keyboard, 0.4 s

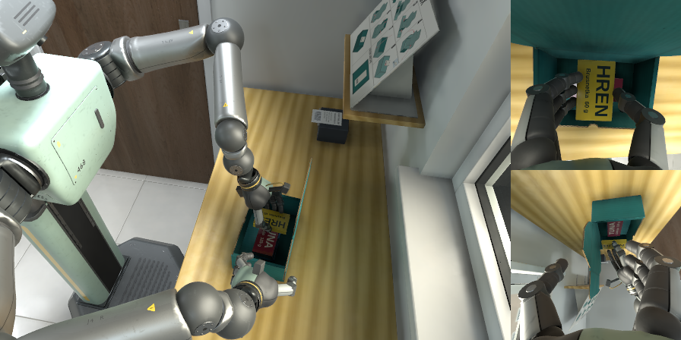R 40 771 356, 30 72 63, -93 7 36, 88, tips 0 -54 145, 23 52 146, 0 52 147, -23 52 147. L 56 880 578, 38 92 -11, -27 0 -96, 54, tips 0 35 145, 23 -28 146, 0 -36 147, -23 -36 147. Base. Camera 1810, 1 76 65, 100 -1 0

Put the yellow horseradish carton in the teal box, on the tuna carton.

R> x1 L> d1 f9 x15
